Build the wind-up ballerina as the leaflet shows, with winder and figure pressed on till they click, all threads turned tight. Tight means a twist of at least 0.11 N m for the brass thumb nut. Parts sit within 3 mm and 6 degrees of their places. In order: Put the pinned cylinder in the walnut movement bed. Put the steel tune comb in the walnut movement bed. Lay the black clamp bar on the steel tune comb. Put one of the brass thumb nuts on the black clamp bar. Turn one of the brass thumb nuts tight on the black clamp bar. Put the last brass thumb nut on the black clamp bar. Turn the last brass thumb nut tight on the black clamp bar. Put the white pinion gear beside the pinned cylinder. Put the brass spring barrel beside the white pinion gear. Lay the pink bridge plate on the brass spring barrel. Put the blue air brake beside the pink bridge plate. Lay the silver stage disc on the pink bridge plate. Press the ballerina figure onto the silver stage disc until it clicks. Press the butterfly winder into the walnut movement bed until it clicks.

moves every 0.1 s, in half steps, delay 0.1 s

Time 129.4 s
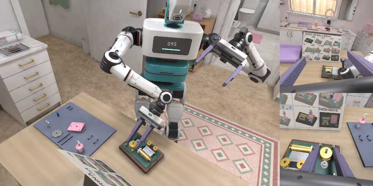C539 R497680376446565446429500570042e469606435 L571595402432530433427471561128e669627461

R500476500
R487456505502496499506e479462506
R467440513509492494500e441446519
R444444522515486490516
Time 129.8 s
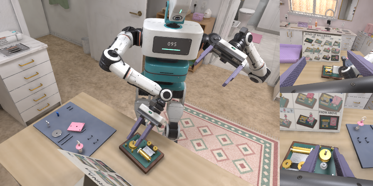C539 R495673377448566445427499569042e462599437 L571595402432530433427471561128e669627461

R424464530520482486500
R413484536524478484525
R411490537526478483500
R411494537526478483507
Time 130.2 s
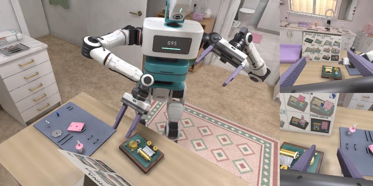C539 R479666384463579450418498557067e436592453 L571595402432530433427471561128e669627462

R411496537524478484500
R411498537525478486504
R409500536526478485500
R409502536526478483500
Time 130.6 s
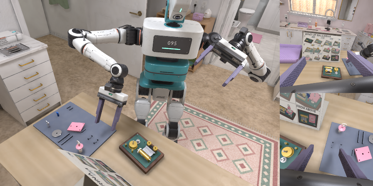C539 R459665392481590461409499542078e419594473 L571595402432530433427471562128e669627462

R409504536524478484500
R411506535525476486500
R411508537526476485500
R415510536524478484503
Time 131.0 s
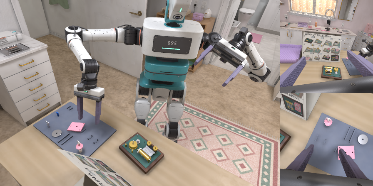C539 R440666399498597477404504527078e414596485 L571595402432530433427471561128e669627462

R421514533521480487500
R437522527518484491500
R463528515510490494500
R483530507506494498500
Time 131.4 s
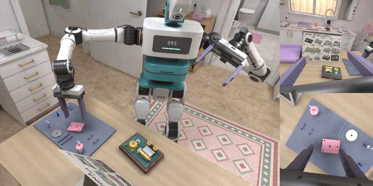C539 R424670406510599492402511515081e414598486 L571595402432530433427471561128e669627462

R494524502
R498516501
R500510500
R500506500
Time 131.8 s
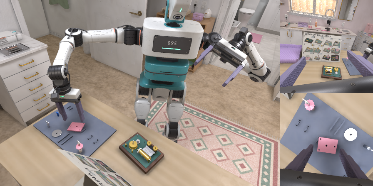C539 R423674406510599494402511513081e414599485 L571595402432530433427471561128e669627462

hold
hold
hold
hold
Re499510503
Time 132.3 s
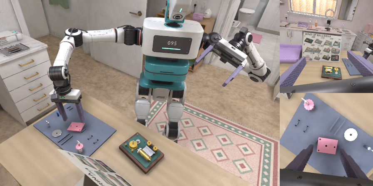C539 R423675406510599494401511513081e414599485 L571595402432530433427471561128e669627462

Re498518501
Re498522505
Re499524503 Le499500498
Re501530504
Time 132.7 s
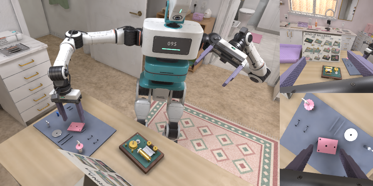C539 R423675406510599493401511513081e414603486 L571595402432530433427471561128e669627461

Re501524502
Re502524499
Re502524499
Re503528501
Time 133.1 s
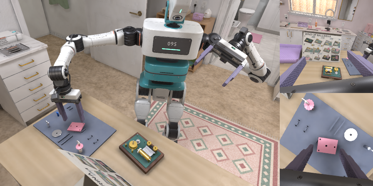C539 R423675406510599494402511513081e414609486 L571595402432530433427471561128e669627461

Re504528499
Re504524499
Re504526500
Re506530498
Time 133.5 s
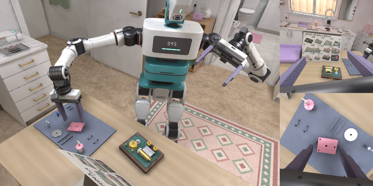C539 R423675406510599493402511513081e415615486 L571595402432530433427471561128e669627461

Re507532497
hold
hold
hold
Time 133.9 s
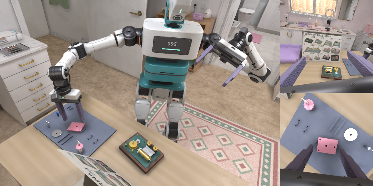C539 R423675406510599493402511513081e415619485 L571595402432530433427471561128e669627461

R502516499
R503534497
R503544497
R501542497
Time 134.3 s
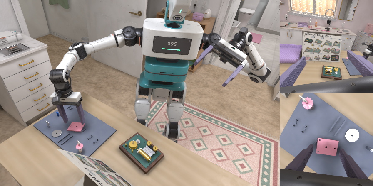C539 R424681406510599494401511513081e416621485 L571595402432530433427471561128e669627461

R499534498498502501500
R500524500
R500514500
R500508500
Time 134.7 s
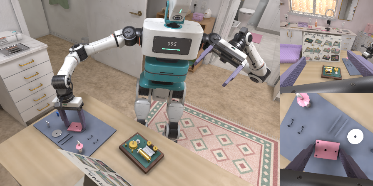C539 R424686406510599493402511514081e416622485 L571595402432530433427471561128e669627461

R500504500
hold
hold
R500500500500500500494
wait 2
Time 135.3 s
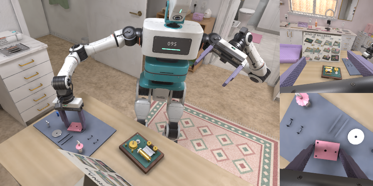C539 R424687406510599493402511514081e416622486 L571595402432530433427471561128e669627461

hold
R500500500500500500494
hold
R500500500500500500494
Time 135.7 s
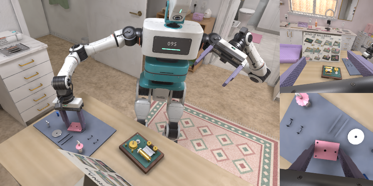C539 R424687406510599493402511514073e416622486 L571595402432530433427471561128e669627461

hold
R500496500
R502482499
R506468498500504500500
R519458493502518499500
R533456487502530499500
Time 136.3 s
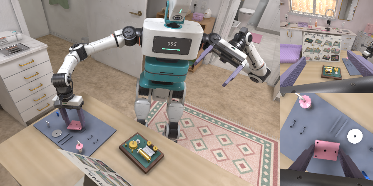C539 R425681405510599493403511520073e416621485 L571595402432530433427471561128e669627461

R543466483503536501500
R547478484504536499500
R547484484504536499500
R545484482502538499500
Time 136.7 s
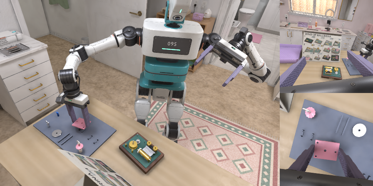C539 R435675401508599493412510546073e418622480 L571595402432530433427471561128e669627461

R545484482502538499500
R545484484502538499500
R545484484502538499500
R544484485504538499500
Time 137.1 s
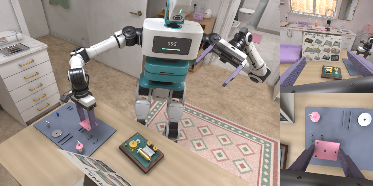C539 R445672398506600492428510569073e422623474 L571595402432530433427471561128e669627461

R545486482504538499500
R545488482503538501500
R545490484503536501500
R545490484502536499500
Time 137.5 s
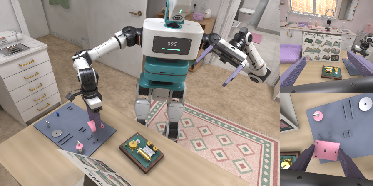C539 R455669394503600493451508587073e427624466 L571595402432530433427471561128e669627461

R545492484502538499500e520488469
R543494483502538499500e520486469
R545492482502538499500e521484470
R545496484504538499500e524488469
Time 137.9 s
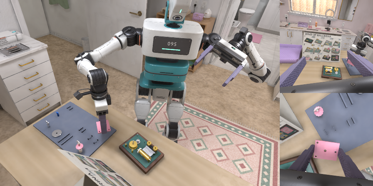C539 R465668391502600494477506597073e431621459 L571595402432530433427471561128e669627461

R545496484502538499500e525490471
R545498484502538499500e525486471
R545498482502538499500e527484470
R545500482502538499500
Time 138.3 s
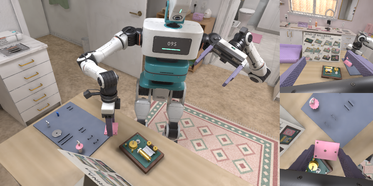C539 R473667388501600495502505600073e436619455 L571595402432530433427471561128e669627461

R545502484502536499500
R544504485502536499500
R543504483502538499500
R545504482502538499500
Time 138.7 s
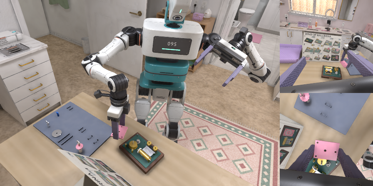C539 R484668384500600497534503594073e445619447 L571595402432530433427471561128e669627461

R545502484502538499500
R545502484502538499500
R543502483502536499500
R539504485502532499500
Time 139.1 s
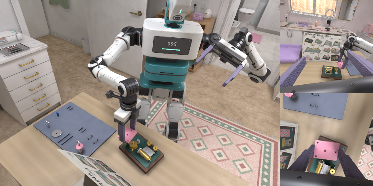C539 R494668380500600499559501581073e454619442 L571595402432530433427471561128e669627461

R530506488500524500500
R520508492500516500500
R514510497500510500500
R508512499500506500500
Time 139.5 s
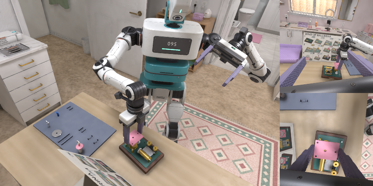C539 R499670378500600500570500572073e459619440 L571595402432530433427471561128e669627461

R502510499
R499508498
R500504500502500499500
hold
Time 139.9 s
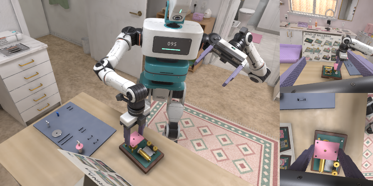C539 R499672378500600500571500571073e460620440 L571595402432530433427471561128e669627461

R500498500500500500500
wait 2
R498502501
R496504501499502503500
R498506501
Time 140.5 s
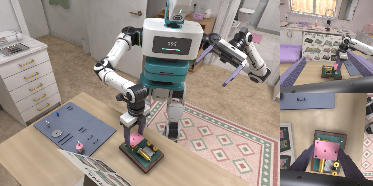C539 R499672378500600500571500571073e459620440 L571595402432530433427471561128e669627461

R500508500
R500510500
R500510500
R500512500
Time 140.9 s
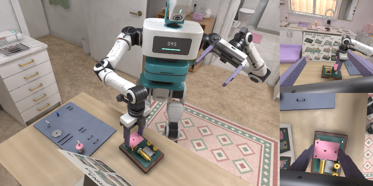C539 R499674378499600500571501570073e459621440 L571595402432530433427471561128e669627461

R500516500
R500518500
R501518502
R500514500
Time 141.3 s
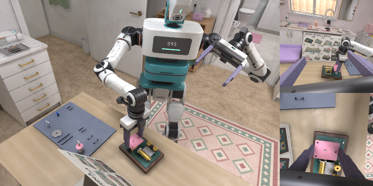C539 R499677378499600500571501570073e459623441 L571595402432530433427471561128e669627461

R500510500
R500506500
R500504500
R500502500
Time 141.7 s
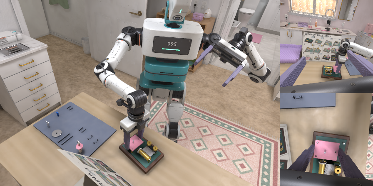C539 R499679378499600500571501570073e459623441 L571595402432530433427471561128e669627461

R500502500
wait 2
R500500500500500500510
R500500500500500500505
hold
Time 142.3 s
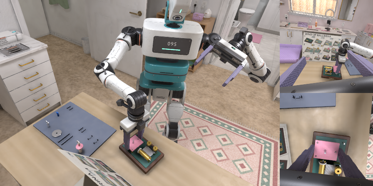C539 R499680378499600500571501570073e459624441 L571595402432530433427471561128e669627461

hold
hold
hold
R500496500
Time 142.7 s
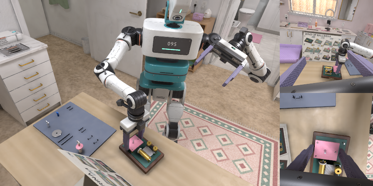C539 R499680378499600500571501570078e459624441 L571595402432530433427471561128e669627461

R496484501
R488470507503498501489
R456468519507498506500
R423470535511496513488
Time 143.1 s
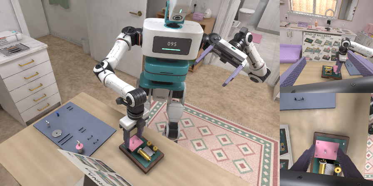C539 R498676379498600501571501571067e459622441 L571595402432530433427471561128e669627461

R405478544513496516500
R400482546515496516489
R398484547515494516500e445462524
R396484547516494518491e442442527
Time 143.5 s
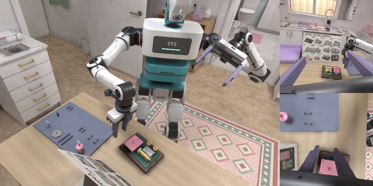C539 R476671389487599510568502573044e446616446 L571595402432530433427471561128e669627461

R396486547516496518500e449446529
R398488547515496516494e455448528
R395490546515496516500e457446532
R395492546515496516496e466450533
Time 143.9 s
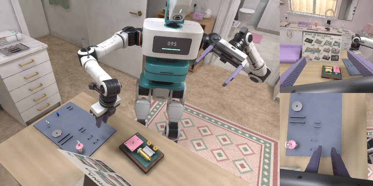C539 R453668399474594520565502576029e435604453 L571595402432530433427471561128e669627461

R398496547516494518500e468458534
R398498547514494518500e470474533
R396500547514496518500
R396502547516496518500
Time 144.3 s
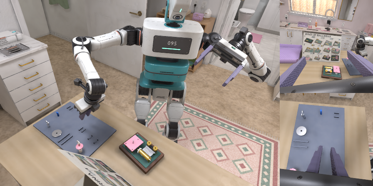C539 R431667409461588528562502579025e428599460 L571595402432530433427471561128e669627461

R397504545515496516500
R399506544513494516500
R405506544513494516500
R416504537512496515500
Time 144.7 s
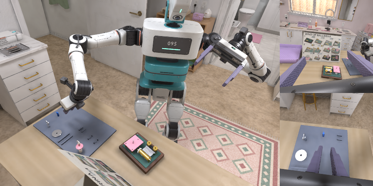C539 R411668418451580535559501581025e424600465 L571595402432530433427471561128e669627461

R434502528509498512500
R456502519506498509500
R473504513504498505500
R483506507
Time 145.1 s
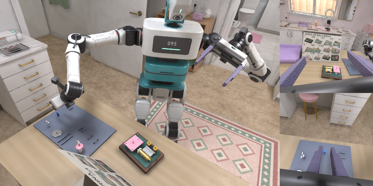C539 R396669425444573539557500582025e421601470 L571595402432530433427471561128e669627461

R493508503501500502500
R499508503
hold
hold
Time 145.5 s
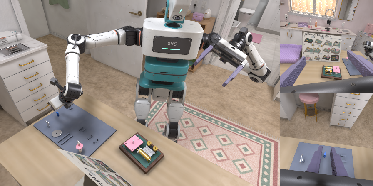C539 R394670425443572540557500582025e421601470 L571595402432530433427471561128e669627461

hold
R494514502
R491530506
R488538509
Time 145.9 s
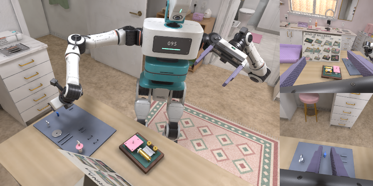C539 R393673426443572540557500582025e421603470 L571595402432530433427471561128e669627461

R490538508501500502500
R493530505
R498520501
R499512498
